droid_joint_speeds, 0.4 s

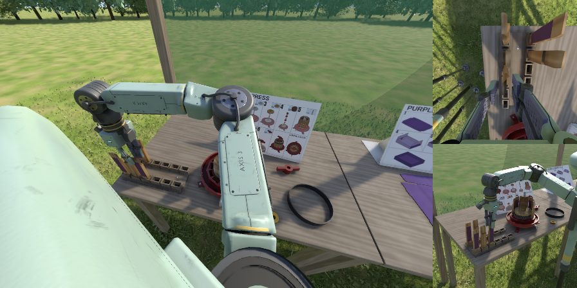R joints -34 110 -89 92 -69 90 11, 307 528 928, 0 -1 -100, 91 41 0, 28. Torso joints 618. Base. Camera 220 51 1351, 56 45 -69, 62 -78 0

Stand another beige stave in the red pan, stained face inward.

[0.00, -0.05, -0.05, 0.03, -0.05, -0.06, 0.02, 0.77, 0.000, 0.000, 0.000, 0.000]
